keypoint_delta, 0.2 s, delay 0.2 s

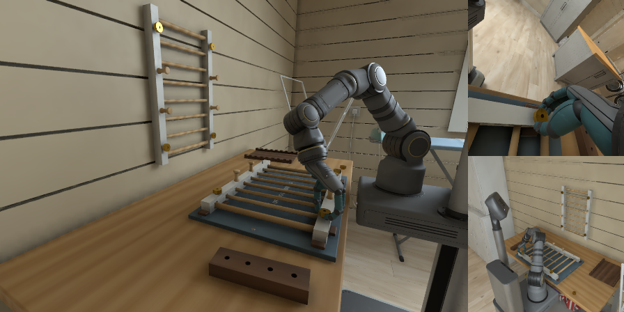R 207 248 477, -6 99 12, 48 13 -87, 18, tips 11 24 104, 20 56 105, 5 55 105. Base. Camera 309, 0 24 97, 100 0 0

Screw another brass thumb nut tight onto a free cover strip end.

R485497499559503487500499512t504516495i498491497m500494497 B500500500
